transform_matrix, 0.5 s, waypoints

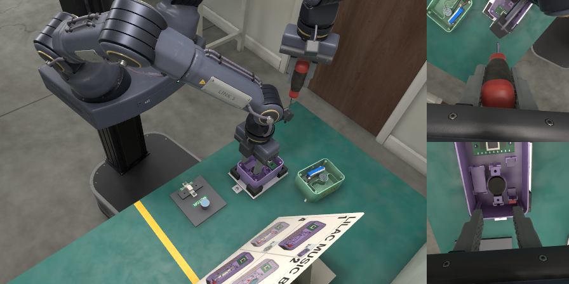R 527 -28 889, -1 -1 -100, 99 -17 -1, 36. L 535 97 1110, 0 0 -100, -93 -36 0, 29. Base. Camera 769 -506 1624, -39 49 -78, 75 66 4
right matrix: 0.169 0.986 -0.006 0.527 0.986 -0.169 -0.005 -0.028 -0.006 -0.005 -1.000 0.889; gripper: 0.036
left matrix: 0.361 -0.933 0.000 0.535 -0.933 -0.361 0.001 0.097 -0.001 0.000 -1.000 1.110; gripper: 0.029
base: 0.000 0.000 0.000

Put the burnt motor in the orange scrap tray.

right matrix: 0.171 0.985 -0.005 0.532 0.985 -0.171 -0.005 -0.004 -0.006 -0.004 -1.000 0.854
left matrix: 0.361 -0.933 0.000 0.535 -0.933 -0.361 0.001 0.097 0.000 0.000 -1.000 1.111; gripper: 0.000
